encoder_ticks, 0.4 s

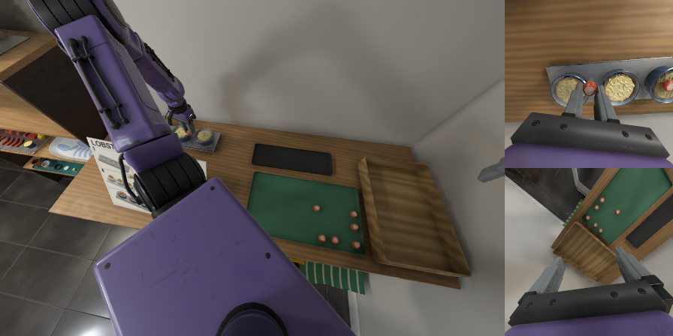R joints 152 30 50 92 -4 -111 79, 467 -160 1278, 0 0 -100, 0 100 0, 94. L joints 169 47 -61 102 -9 -39 -21, 232 644 931, 0 -1 -100, -39 92 -1, 23. Torso joints 818. Base. Head 49 60. Camera 94 50 1517, 33 37 -87, 75 -66 0
3778,2395,2622,3091,2002,780,2946,94,3968,2582,1356,3204,1949,1609,1805,23,818,0,0,2048,2602,2732

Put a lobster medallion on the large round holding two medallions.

3778,2395,2622,3091,2002,781,2946,94,3863,2688,1301,2930,2201,1464,1681,18,818,0,0,2048,2600,2732
